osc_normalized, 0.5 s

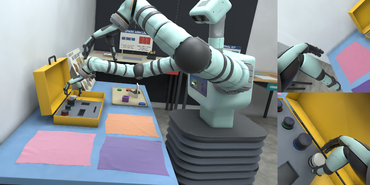R 673 -319 83, 0 -2 -100, 99 11 0, 52, tips 12 7 105, 18 71 106, 3 71 106. L 548 154 372, 0 0 -100, -100 0 0, 81, tips 13 10 103, 18 -89 104, 3 -90 105. Base. Camera 566 955 488, -19 -94 -28, -98 17 11

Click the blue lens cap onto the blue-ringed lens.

[-0.197, -0.043, 0.318, 0.033, 0.000, 0.051, -0.31, 0.000, 0.000, 0.000, 0.000, 0.000, 0.000, 0.000, 0.000, 0.000, 0.000, 0.000, 0.000, 0.000, 0.000, 0.000, -1.00, 0.000, 0.000, 0.000, 0.000, 0.000, 0.000, 0.000, 0.000, 0.000, 0.000, 0.000, 0.000]
